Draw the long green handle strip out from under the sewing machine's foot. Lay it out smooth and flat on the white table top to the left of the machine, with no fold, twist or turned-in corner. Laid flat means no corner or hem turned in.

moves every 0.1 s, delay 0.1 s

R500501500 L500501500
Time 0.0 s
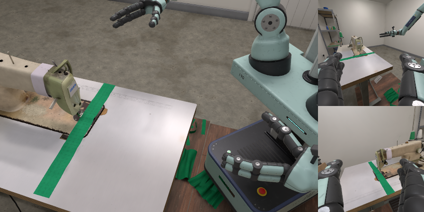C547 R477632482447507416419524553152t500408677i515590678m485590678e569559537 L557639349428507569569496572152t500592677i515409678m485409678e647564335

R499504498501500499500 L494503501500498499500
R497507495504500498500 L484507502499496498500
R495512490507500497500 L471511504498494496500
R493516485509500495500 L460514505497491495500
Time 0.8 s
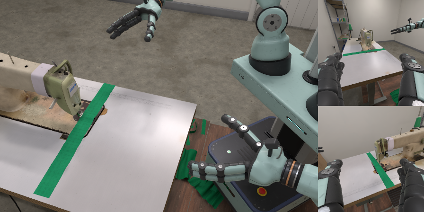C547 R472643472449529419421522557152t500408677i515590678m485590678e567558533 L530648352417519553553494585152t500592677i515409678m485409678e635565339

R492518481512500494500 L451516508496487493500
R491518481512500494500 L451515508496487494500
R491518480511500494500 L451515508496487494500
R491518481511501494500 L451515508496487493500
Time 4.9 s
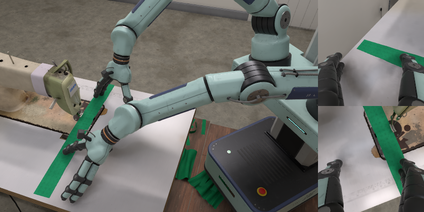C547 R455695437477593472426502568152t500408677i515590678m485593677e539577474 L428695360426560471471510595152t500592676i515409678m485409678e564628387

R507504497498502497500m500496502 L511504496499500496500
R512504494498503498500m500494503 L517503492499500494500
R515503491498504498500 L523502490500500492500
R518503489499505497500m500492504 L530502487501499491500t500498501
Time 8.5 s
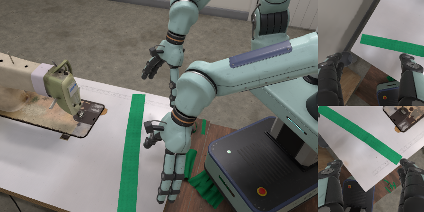C547 R501666426474594480451505587152t500408677i515590678m485590678e586549467 L498666345466592482472509596152t500592677i515409678m485409678e605572353

hold
hold
L500502500
hold
hold
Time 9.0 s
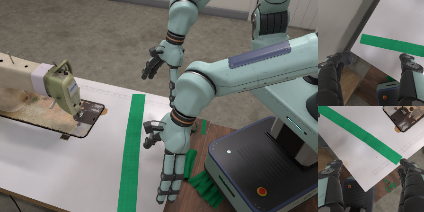C547 R501666426474595480451505587152t500408677i515590678m485590678e586549467 L498666345466592482472508596152t500592677i515409678m485409678e605572353

hold
hold
hold
hold
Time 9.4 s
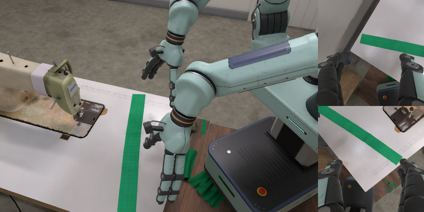C547 R501666426474595480451505587152t500408677i515590678m485590678e586549467 L498666345466592482472508596152t500592677i515409678m485409678e605572353

hold
hold
hold
hold
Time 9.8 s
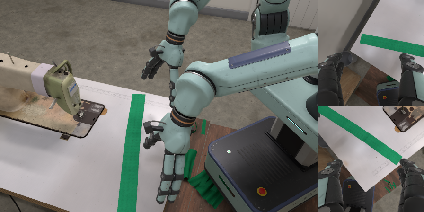C547 R501666426474595480451505587152t500408677i515590678m485590678e586549467 L498666345466592482472508596152t500592677i515409678m485409678e605572353

done
